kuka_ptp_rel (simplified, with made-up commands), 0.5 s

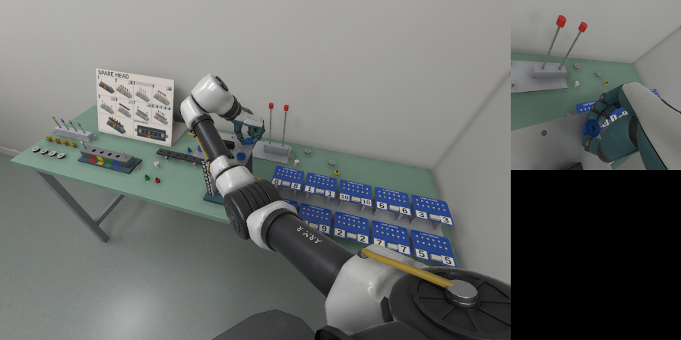R joints 56 -4 53 -41 -105 81, 607 -304 244, 0 -1 -100, 0 -100 1, 21, tips 16 28 124, 24 64 125, 6 63 126, -10 42 56, -22 42 51. Torso joints 413. Base. Head -28 45. Camera 70 -41 713, 62 -33 -72, -47 -88 0

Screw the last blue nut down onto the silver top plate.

PTP_REL {A1 -10.01, A2 2.91, A3 21.92, A4 12.57, A5 10.28, A6 -36.67}
GRIP(35.5)
SET_thumb({thumb_x 0.5, thumb_y -15.6, thumb_z 2.6})
SET_index({index_x -0.1, index_y 11.8, index_z 1.7})
SET_middle({middle_x 0.1, middle_y 12.9, middle_z 2.1})
SET_ring({ring_x 0.1, ring_y 0.1, ring_z 3.4})
SET_little({little_x -0.4, little_y -1.0, little_z 3.1})
